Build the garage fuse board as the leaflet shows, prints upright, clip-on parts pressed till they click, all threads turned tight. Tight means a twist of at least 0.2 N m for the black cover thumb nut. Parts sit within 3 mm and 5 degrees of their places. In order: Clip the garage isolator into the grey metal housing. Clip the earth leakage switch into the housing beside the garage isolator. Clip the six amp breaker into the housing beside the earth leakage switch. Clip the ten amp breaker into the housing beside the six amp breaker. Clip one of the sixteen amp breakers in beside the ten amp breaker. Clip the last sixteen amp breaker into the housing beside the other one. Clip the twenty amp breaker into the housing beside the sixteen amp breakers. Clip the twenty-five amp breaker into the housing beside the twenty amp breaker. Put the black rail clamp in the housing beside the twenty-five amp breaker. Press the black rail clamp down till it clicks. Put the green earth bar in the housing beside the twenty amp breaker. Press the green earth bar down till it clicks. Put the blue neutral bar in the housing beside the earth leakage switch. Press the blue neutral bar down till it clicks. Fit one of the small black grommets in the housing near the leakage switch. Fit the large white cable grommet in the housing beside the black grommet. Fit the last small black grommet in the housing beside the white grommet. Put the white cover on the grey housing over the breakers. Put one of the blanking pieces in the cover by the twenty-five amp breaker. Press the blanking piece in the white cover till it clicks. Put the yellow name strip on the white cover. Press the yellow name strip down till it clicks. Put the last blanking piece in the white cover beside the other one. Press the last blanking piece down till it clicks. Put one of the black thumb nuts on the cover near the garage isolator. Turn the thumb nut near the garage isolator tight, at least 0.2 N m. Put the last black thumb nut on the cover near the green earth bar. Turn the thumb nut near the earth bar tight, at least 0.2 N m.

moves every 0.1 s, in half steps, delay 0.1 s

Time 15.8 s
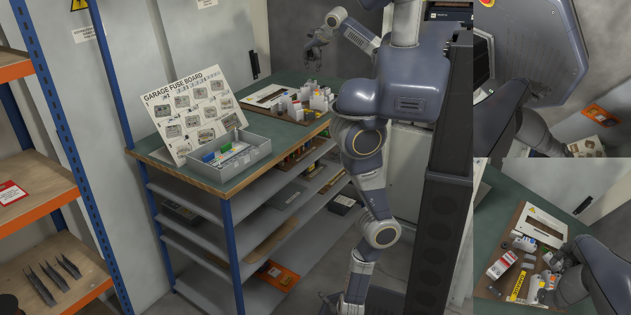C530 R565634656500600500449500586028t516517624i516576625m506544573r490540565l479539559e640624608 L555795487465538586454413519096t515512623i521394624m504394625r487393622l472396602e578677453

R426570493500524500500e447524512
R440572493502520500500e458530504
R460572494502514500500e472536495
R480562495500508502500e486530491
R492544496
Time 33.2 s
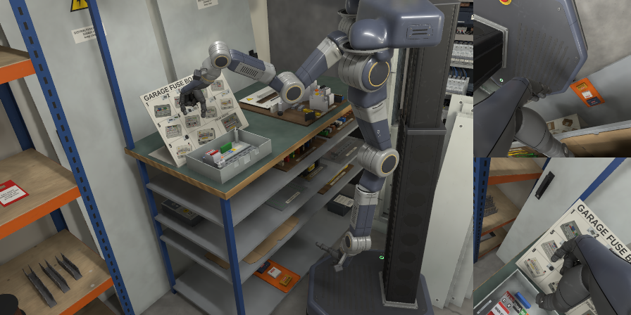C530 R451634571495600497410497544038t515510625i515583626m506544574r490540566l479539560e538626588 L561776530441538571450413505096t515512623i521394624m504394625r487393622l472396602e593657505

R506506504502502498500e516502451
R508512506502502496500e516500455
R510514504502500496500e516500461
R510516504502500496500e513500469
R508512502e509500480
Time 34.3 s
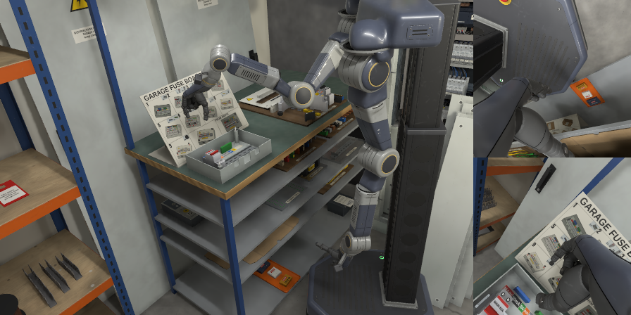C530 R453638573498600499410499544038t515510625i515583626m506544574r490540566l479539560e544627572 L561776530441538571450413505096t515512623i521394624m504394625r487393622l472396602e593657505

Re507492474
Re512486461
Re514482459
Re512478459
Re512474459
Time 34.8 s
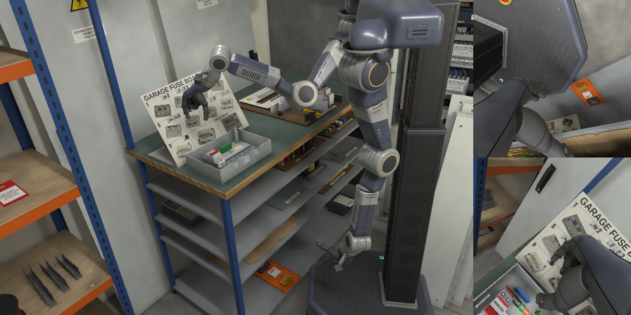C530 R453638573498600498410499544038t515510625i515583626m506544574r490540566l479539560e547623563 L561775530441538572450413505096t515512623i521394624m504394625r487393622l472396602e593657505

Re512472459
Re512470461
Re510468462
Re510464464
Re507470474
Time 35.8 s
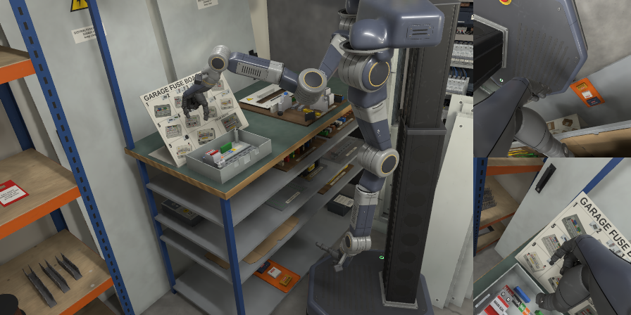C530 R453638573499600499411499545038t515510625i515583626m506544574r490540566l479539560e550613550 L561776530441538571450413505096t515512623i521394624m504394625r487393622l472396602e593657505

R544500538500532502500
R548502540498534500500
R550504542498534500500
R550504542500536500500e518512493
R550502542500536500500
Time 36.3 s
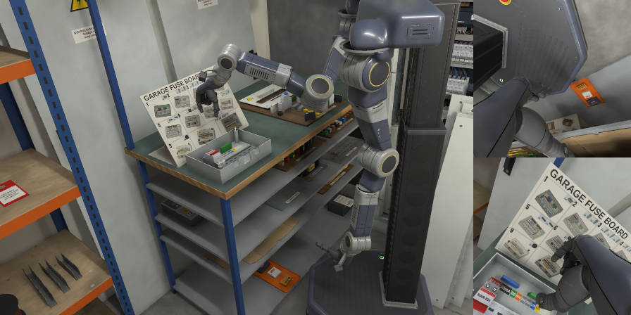C530 R464638582497600498427499568038t515510625i515583626m506544574r490540566l479539560e556618549 L561775530441538571450413505096t515512623i521394624m504394625r487393622l472396602e593657505

R550502542500534500500
R550504542500536500500
R548504542500536498500
R548502542500534498500
R550502542500534500500
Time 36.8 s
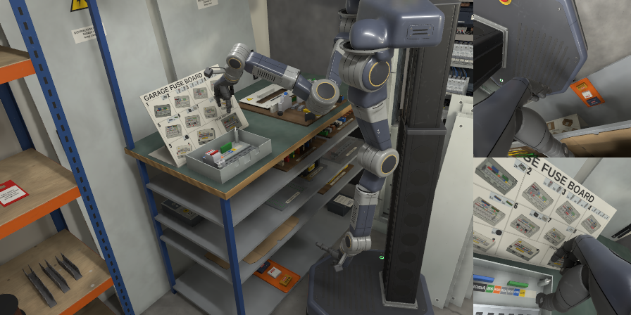C530 R479640595496600499458499591038t515510625i515583626m506544574r490540566l479539560e560622548 L561776530441538571450413505096t515512623i521394624m504394625r487393622l472396602e593657505

R550502540500536502500e506506498
R548502540500536500500e504502498
R548502540500534500500
R548502542500534500500
R550504542500536500500
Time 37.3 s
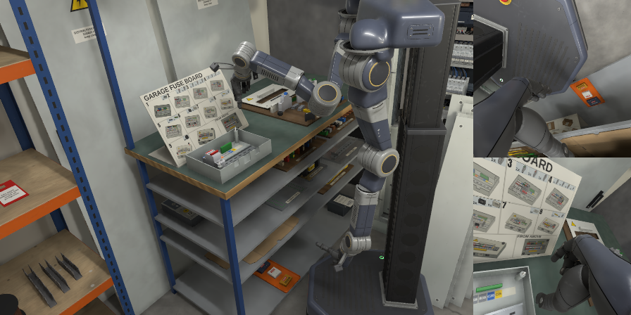C530 R492640606495600500490499599038t515510625i515583626m506544574r490540566l479539560e561624549 L561775530441538571450413505096t515512623i521394624m504394625r487393622l472396602e593657505

R550504542500536500500
R550502542500536500500
R548502540500536500500
R548504540500534500500e492500506
R550504542500534500500e490498506
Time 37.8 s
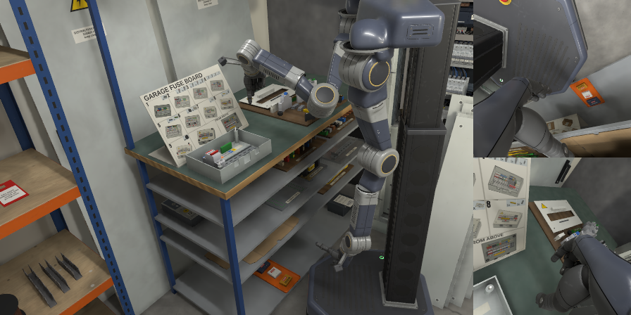C530 R504641616495600502521499598038t515510625i515583626m506544574r490540566l479539560e560626551 L561776530441538571450413505096t515512623i521394624m504394625r487393622l472396602e593657505

R550502542500536502500
R550502540500536502500e486490503
R548504540500534500500e482478497
R548502540502534500500e480484505
R550502540502536500500e477488511
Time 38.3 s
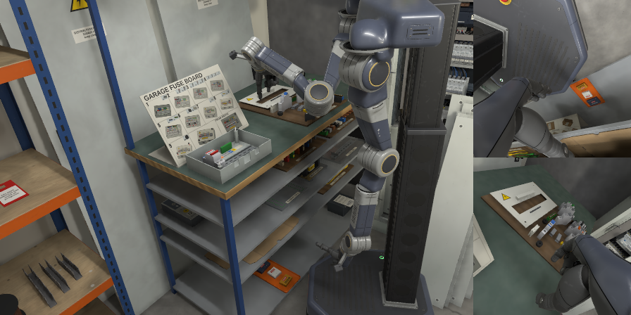C530 R517643628495600503553500585038t515510625i515583626m506544574r490540566l479539560e557623552 L561775531441538572450413505096t515512623i521394624m504394625r487393622l472396602e593657505

R550502542500536500500e472476507
R548502542500534500500e469476513
R548504540500534500500e471490523
R548504540502536500500e473498529
R548502540502536500500
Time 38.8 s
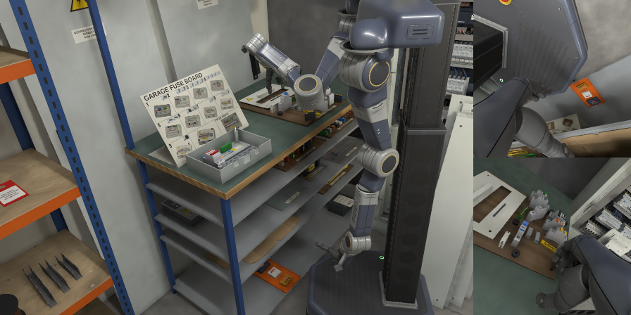C530 R532644640496600506580500560038t515510625i515583626m506544574r490540566l479539560e548619557 L561776530441538571451413505096t515512623i521394624m504394625r487393622l472396602e593657505

R550502540500536500500e466488532
R550504540500534500500e461470530
R548502540502534500500e462474534
R548502540502536500500e466486546
R548504542502536500500
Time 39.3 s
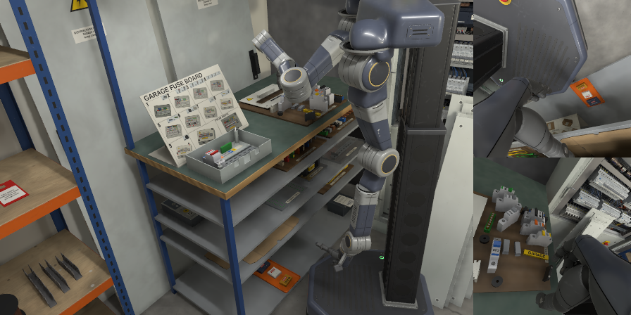C530 R544644651498600507595500532038t515510625i515583626m506544574r490540566l479539560e540614565 L561776530441538571450413505096t515512623i521394624m504394625r487393622l472396602e593657505

R548504542502534500500
R548502540502534500500
R550502538500536500500
R550502540500536500500
R548502540502534500500
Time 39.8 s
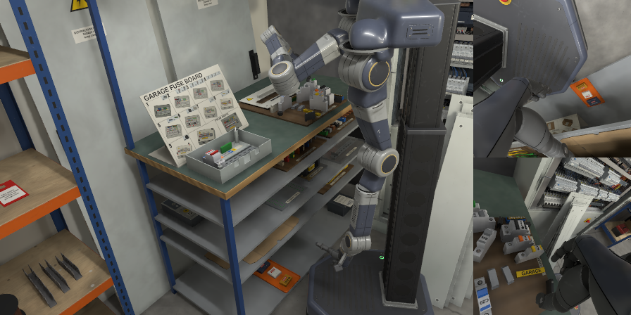C530 R557646662501600508600499498038t515510625i515583626m506544574r490540566l479539560e532613582 L561775531441538571450413505096t515512623i521394624m504394625r487393622l472396602e593657505

R548502540502534500500e485486571
R548504540502536500500e483470573
R548504540502534500500e484462575
R548502540502534500500e494476578
R548502538502536500500e504486582
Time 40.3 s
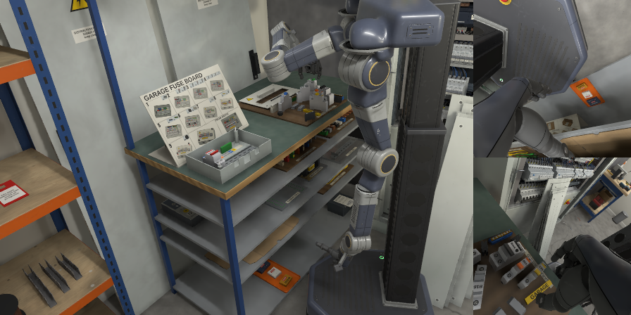C530 R571647674504600508594500465038t515510625i515583626m506544574r490540566l479539560e528607603 L561775531441538571451413505096t515512623i521394624m504394625r487393622l472396602e593657505

R548502538502536500500
R548508540502534500500
R546516538500532500500
R541536532500528500500
R533550524502524500500e526514549
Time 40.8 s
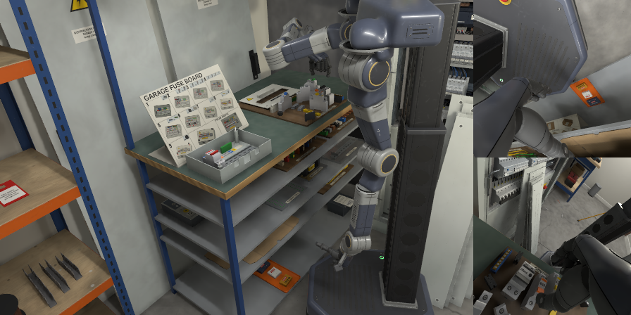C530 R584649685507600507577500436038t515510625i515583626m506544574r490540566l479539560e532605626 L561775531441538571451413505096t515512623i521394624m504394625r487393622l472396602e593657505

R519544513502514500500e515510525
R506530502
R502514496
hold
hold
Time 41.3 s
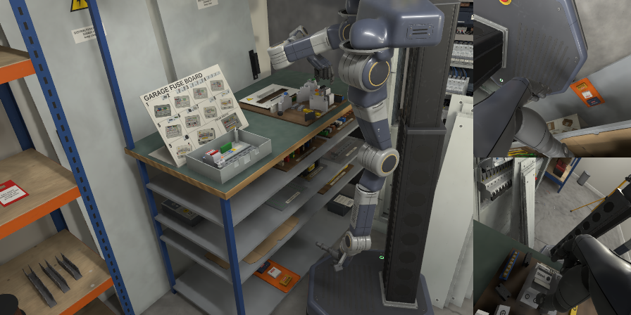C530 R588659689508599507569500428038t515510625i515583626m506544574r490540566l479539560e536608632 L561775531441538571450413505096t515512623i521394624m504394625r487393622l472396602e593657505

hold
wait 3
R500496496
hold
hold
hold
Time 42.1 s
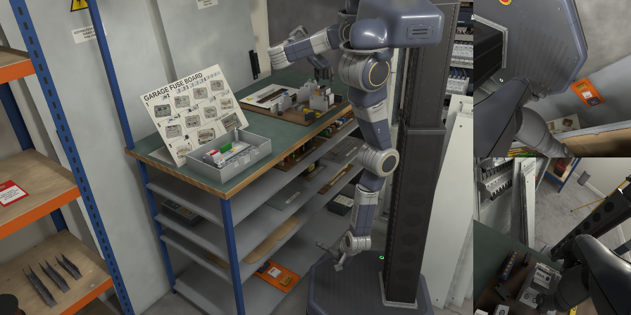C530 R588659688507599507569500428038t515510625i515583626m506544574r490540566l479539560e536608632 L561775531441538571451413505096t515512623i521394624m504394625r487393622l472396602e593657505

R500514498
R498528496
R498536496
R500538498
R502534498500500500500
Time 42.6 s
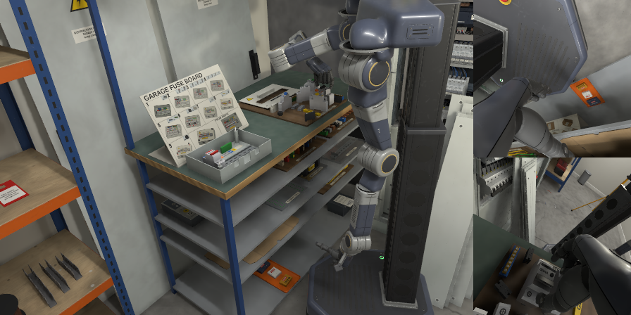C530 R588666688507599507569500428038t515510625i515583626m506544574r490540566l479539560e536611631 L561775531441538571450413505096t515512623i521394624m504394625r487393622l472396602e593657505

R502526496e504506502
R502514498
hold
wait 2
Rt500504500i500495500
hold
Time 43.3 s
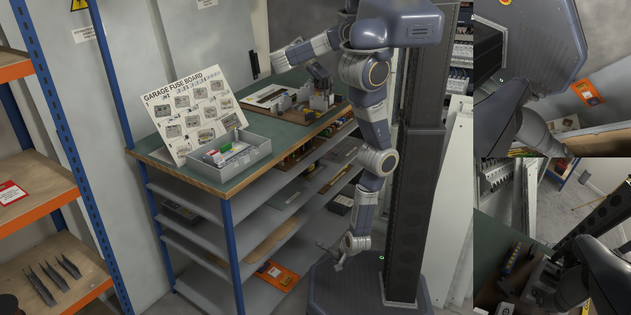C530 R588670688508599507569500428038t515510625i515583626m506544574r490540566l479539560e537613632 L561775531441538571451413505096t515512623i521394624m504394625r487393622l472396602e593657505

Rt500504500
Rt500498500i500495500
Ri500495500
Ri500494500
Rt500501500i500499500
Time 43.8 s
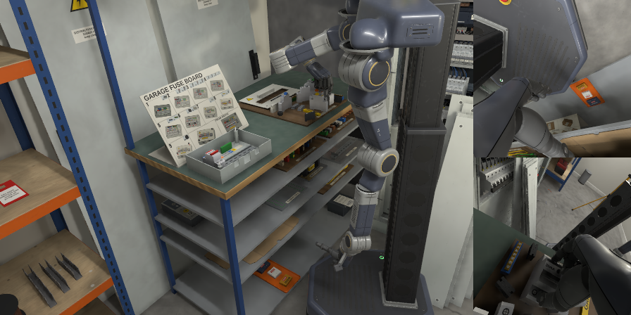C530 R588670688508599507569500428033t515512625i515576626m506544574r490540566l479539560e537613632 L561775531441538571451413505096t515512623i521394624m504394625r487393622l472396602e593657505

Rt500506499i500495499m500500499l500500499
Rt501512499i501490498m500500497r500500498l501500498
Rt501517498i502484497r500500497l501500497
Ri502485497m500500497r500500497
Rt501516497i502484496m500500497r500500497l501500497
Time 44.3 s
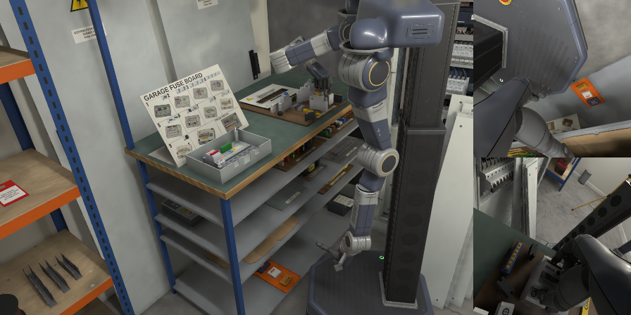C530 R588670688508599507569500428026t515516624i515571625m506544572r490540564l479539558e537613631 L561775531441538571451413505096t515512623i521394624m504394625r487393622l472396602e593657505

R502486498m500500497r500500497
R502462498m500500497r500500497l500500498
R500436498m500500497r500500497l500500498
R500414496e486462503
R496404490500496500500m500500497r500501498l500501498e478444497
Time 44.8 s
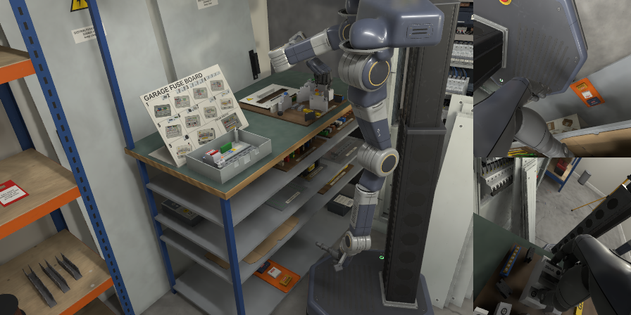C530 R588663689508599507569500428026t515517624i516571625m506544567r491540559l479539554e536610632 L561775531441538571451413505096t515512623i521394624m504394625r487393622l472396602e593657505

R487408479500488500500e471438479
R474428467500478500500e468458450
R462458456500470498500m500501498r499501499l500501499e469486424
R458480450500466498500e474502409
R456492448500464500500e482508407
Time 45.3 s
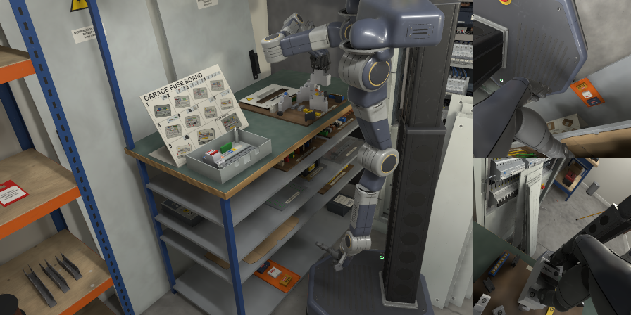C530 R582643682506599508580500439026t515516624i516571625m506544564r490541557l479540552e528599621 L561775531441538571451413505096t515512623i521394624m504394625r487393622l472396602e593657505

R456496448500464500500r500501499l500501499e489508401
R456498448500464500500
R456498448498464500500
R456498448498464500500
R456498450500464500500e516506407
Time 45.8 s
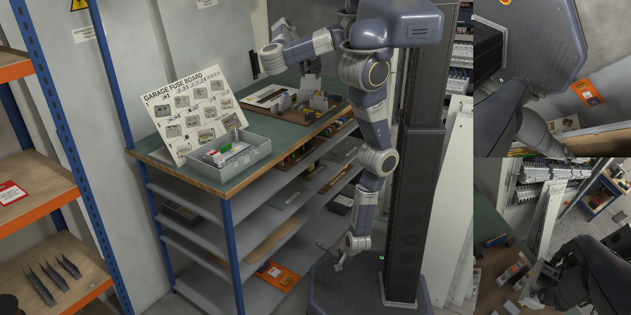C530 R569642668503599510596500471026t515516624i516571625m506545562r490542556l478541551e526601594 L561775531441538571450413505096t515512623i521394624m504394625r487393622l472396602e593657505

R456498450500464500500e522504409
R456498450500464500500e528504413
R458498450500464500500e534506417
R458498450500466500500e536500424
R456498450498466502500
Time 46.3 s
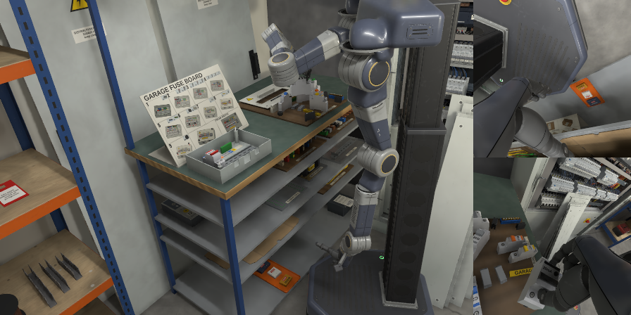C530 R556642655500599511600499506026t515516624i516571625m506545562r490542556l478542551e533603569 L561776531441538571450413505096t515512623i521394624m504394625r487393622l472396602e593657505

R456498450498464502500
R456498450500464500500
R456498450500464500500
R456498450500464500500e548500448
R456498452500464500500e546498454
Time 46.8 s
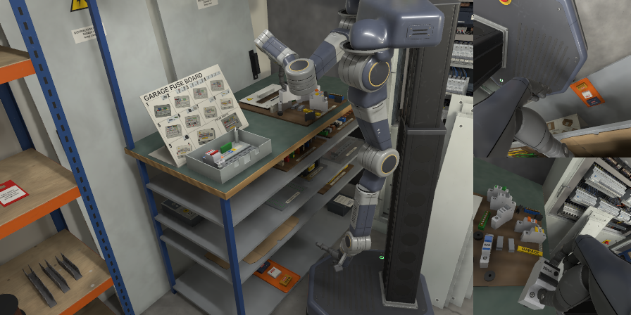C530 R541642639496599509590500543026t515516624i516571625m506545562r490542556l478542551e548605548 L561776531441538571450413505096t515512623i521394624m504394625r487393622l472396602e593657505

R456498452500464502500e546500460
R456498452500464502500e546500462
R456498452498464500500e542500468
R456498452498464500500e541514476
R456498452500464500500
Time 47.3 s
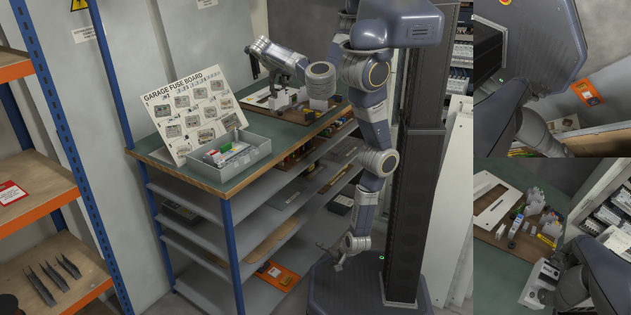C530 R530642627493599508573500569026t515516624i516571625m506545562r490542556l478542551e558605540 L561776530441538571450413505096t515512623i521394624m504394625r487393622l472396602e593657505

R458498452500464500500
R456496452500464502500
R456498452500464502500
R456500450500464500500e527496485
R458498452500464500500e523492487
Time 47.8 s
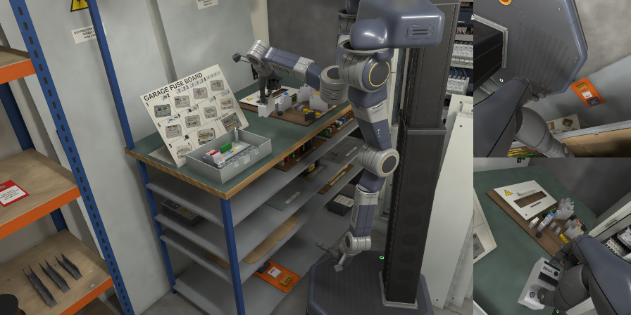C530 R517642613491599505545500590026t515516624i516571625m506545562r490542556l478542551e568608536 L561776530441538571450413505096t515512623i521394624m504394625r487393622l472396602e593657505

R458496452498464502500t502516498r500501499e520496491
R456498452498464502500e518498493
R456498452500464500500e514498493
R456498452500464500500e512500495
R456498452500464502500e510496494
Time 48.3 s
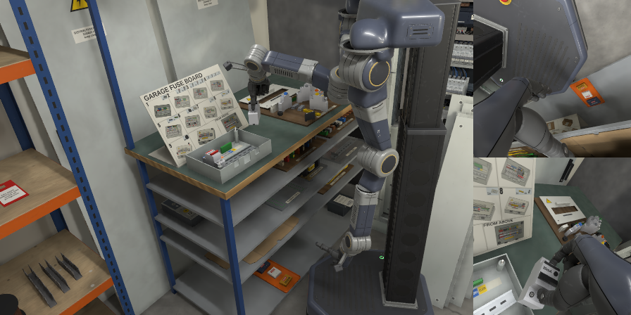C530 R504642599490599501511500599026t516516624i516571625m506545562r490543556l478542551e573607533 L561776530441538571450413505096t515512623i521394624m504394625r487393622l472396602e593657505

R456498454500464502500e506494496
R456498452500464500500e502496498
R456496452500464500500e500494498
R456496454498464502500e498492498
R458498454498464502500e494492500
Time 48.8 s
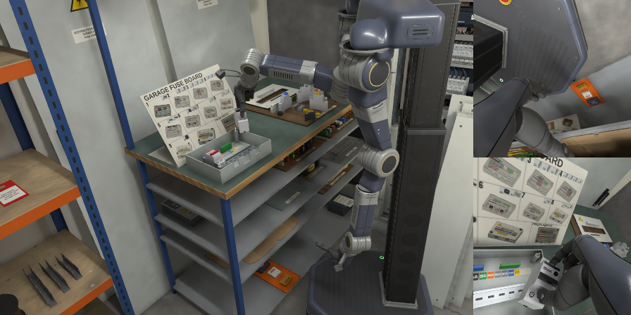C530 R489642584490599498473500596026t516516624i516571625m506545562r490543555l478542551e574605532 L561776530441538571450413505096t515512623i521394624m504394625r487393622l472396602e593657505

R458498452500464502500e494492500
R456498452500464502500e488490501
R456498454500464500500e488490501
R458504454500464500500e486492503
R458514456500464502500e486498505
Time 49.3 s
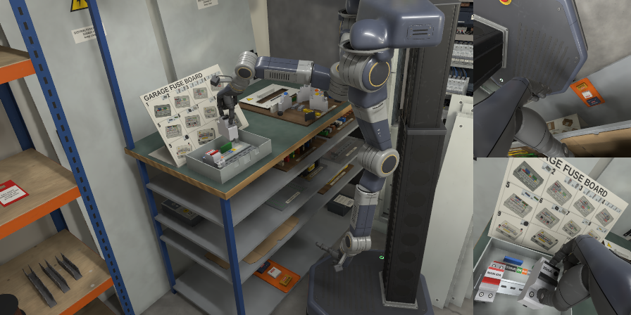C530 R476643571492600494441500581026t516516624i516571625m506545562r490543555l478542551e572603532 L561776530441538571450413505096t515512623i521394624m504394625r487393622l472396602e593657505

R468522466498474502500
R485524481498486500500
R498518494
R502506500500498502500
hold
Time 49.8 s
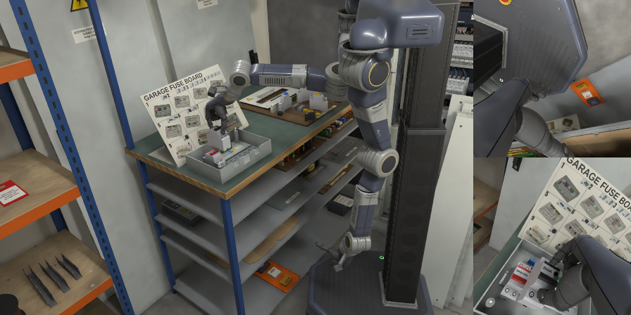C530 R470648564493599493429500570026t516516624i516571625m506545562r490543555l478542551e570604534 L561776530441538571450413505096t515512623i521394624m504394625r487393622l472396602e593657505

hold
hold
hold
R504498504
R504498506
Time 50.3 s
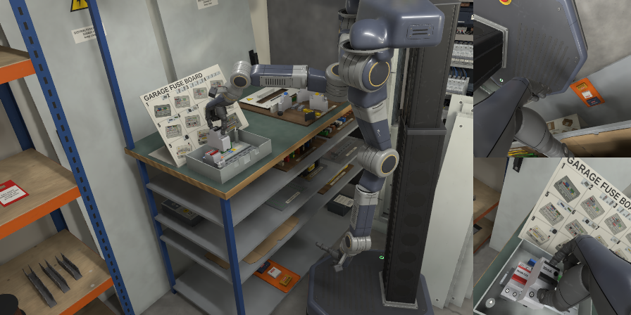C530 R470648564492599493428500570026t516516624i516571625m506545562r490543555l478542551e570605534 L561776530441538571450413505096t515512623i521394624m504394625r487393622l472396602e593657505

R504498504
hold
hold
R504518508
R505542512
